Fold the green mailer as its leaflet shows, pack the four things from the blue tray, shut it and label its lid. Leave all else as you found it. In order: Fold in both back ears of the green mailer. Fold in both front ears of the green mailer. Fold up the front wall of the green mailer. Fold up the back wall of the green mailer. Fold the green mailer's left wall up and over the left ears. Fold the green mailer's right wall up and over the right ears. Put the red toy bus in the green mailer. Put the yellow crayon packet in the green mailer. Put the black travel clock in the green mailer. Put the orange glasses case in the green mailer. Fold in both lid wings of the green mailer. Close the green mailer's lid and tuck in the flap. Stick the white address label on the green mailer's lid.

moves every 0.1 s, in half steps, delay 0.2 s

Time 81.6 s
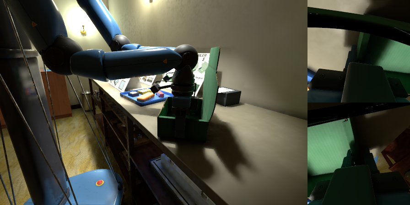C519 R523567356499600497477497403027e444506351 L538567412500600500477500403020e463496439

R500490500498500499500 L500492500
R498462499 L500464500
R498438499502500501500 L499438502
R498428499506500500500 L499426502
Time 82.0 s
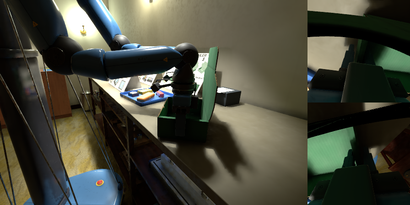C519 R524563356499600496477496403024e444506351 L538563412500600500477500403024e463497439

R499436496509500498500 L499436504
R497468489 L501468513
R496500484 L503500518
R497516489 L503516511
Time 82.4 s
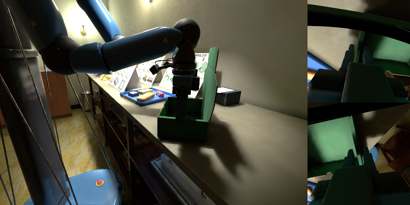C519 R523550355501600500477500403024e444506351 L538551413501600500477500403024e462497439

R499518496 L501520502
R500520500 L500520500
R500522500 L499526502
R500522500 L499526502
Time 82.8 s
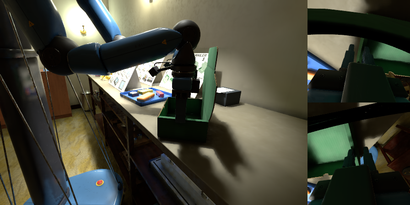C519 R523553353501600500477500403024e444506350 L538553415500600499477499403024e463497440

R501516498 L501522504
R498500491 L502504509
R496482486 L504486516
R496464484 L505468518
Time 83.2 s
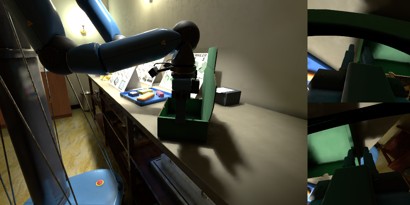C519 R523553353501600501477501403024e444506350 L538553415500600499476499403024e463497440

R495458488 L501460513
R496474493 L498474508
hold
hold
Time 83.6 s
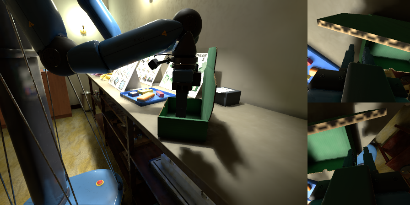C519 R522546350500600500477500403024e444506349 L539547418500600500477500403024e463497441

hold
hold
hold
R499500502
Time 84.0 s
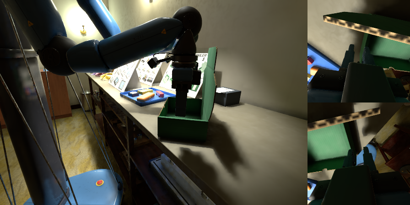C519 R522546350500600500477500403024e444506349 L539547418500600500477500403024e463497441

hold
hold
hold
R497494489505480491500 L486500534500516500520
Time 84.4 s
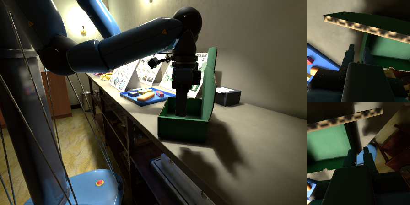C519 R522546350500600500477500403024e444506349 L539547418500600500477500403024e463497441

R491488479511460482500 L473500565500530500500
R486486475512452480500 L467500578500534500500
R486486475512450479500 L467500578500534500500
R489488474512450479500 L468504576502534501500
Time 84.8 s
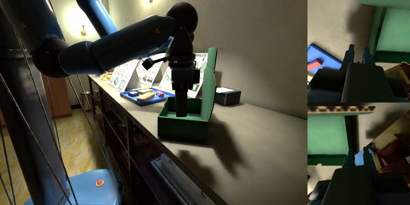C519 R521544347510599508501508400024e438508347 L535547429500600500460500408032e458501447

R491490473512452480500 L470506575502534501500
R495488474512452480500 L470508575500534500500
R499486475512450480500 L470510575500534500500
R503482474512450480500 L468510576502534501500
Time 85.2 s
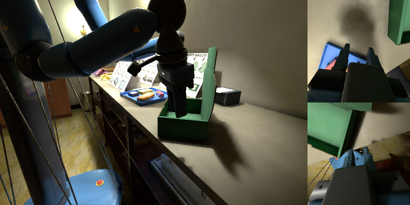C519 R519542342519596521535513407024e433509344 L529548444500600500440500420044e452504452

R510478474512450479500 L468510576502534501500
R518476472512450479500 L469512574500534500500
R529472471512452480500 L470512575500534500500
R544468469512452480500 L470512575502534501500
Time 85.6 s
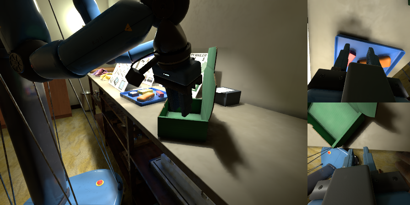C519 R521537335523589540573512432024e436508339 L522550463500600499419500441044e443508458

R554464470512450480500 L470512575502534501500
R561460469512450480500 L470512575502536501500
R558462471512454480500 L472510569500532500500
R535476481508472488500 L482506543500520500500
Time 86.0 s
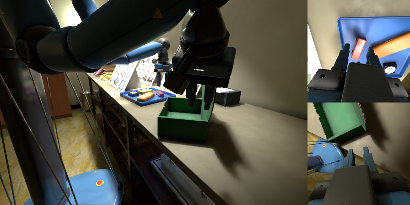C519 R532530328517582555594504465024e452500329 L515553480500600500407500464044e439509462

R510490494 L494502515
hold
hold
hold
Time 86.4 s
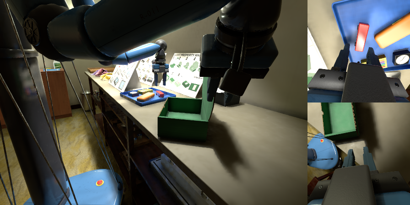C519 R537526326514579560597500477024e458496325 L513554485500600500404500473044e437509463

hold
L501524498
L499546498
L496544499
